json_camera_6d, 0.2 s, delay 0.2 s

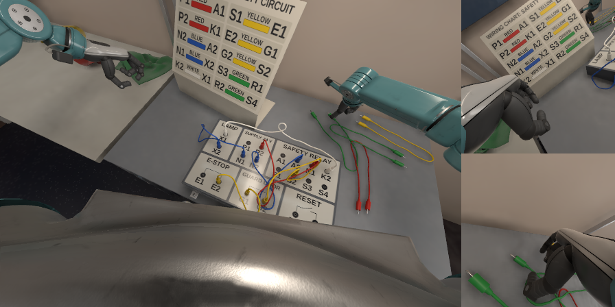R 449 -158 632, 0 44 90, 92 -35 17, 31, tips 16 15 108, 16 78 109, 6 44 74. L -310 -227 498, 14 53 84, -62 71 -34, 9, tips 18 -30 106, 18 -65 108, 6 -43 74. Base. Camera 1355, 0 -44 -90
{"right": {"position": [0.449, -0.158, 0.632], "rotation": [-0.386, -0.830, 0.402, 0.923, -0.347, 0.169], "gripper": 0.031, "thumb": [0.016, 0.015, 0.108], "index": [0.016, 0.078, 0.109], "middle": [0.006, 0.044, 0.074]}, "left": {"position": [-0.310, -0.227, 0.498], "rotation": [0.772, 0.474, -0.423, -0.621, 0.705, -0.343], "gripper": 0.009, "thumb": [0.018, -0.030, 0.106], "index": [0.018, -0.065, 0.108], "middle": [0.006, -0.043, 0.074]}, "base": [0.000, 0.000, 0.000]}

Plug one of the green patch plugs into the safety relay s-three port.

{"right": {"position": [0.447, -0.160, 0.637], "rotation": [-0.398, -0.826, 0.399, 0.917, -0.358, 0.175], "gripper": 0.011, "thumb": [0.017, 0.030, 0.107], "index": [0.017, 0.065, 0.108], "middle": [0.006, 0.043, 0.074]}, "left": {"position": [-0.310, -0.227, 0.499], "rotation": [0.772, 0.474, -0.423, -0.621, 0.705, -0.343], "gripper": 0.009, "thumb": [0.018, -0.029, 0.106], "index": [0.017, -0.065, 0.108], "middle": [0.006, -0.044, 0.074]}, "base": [0.000, 0.000, 0.000]}
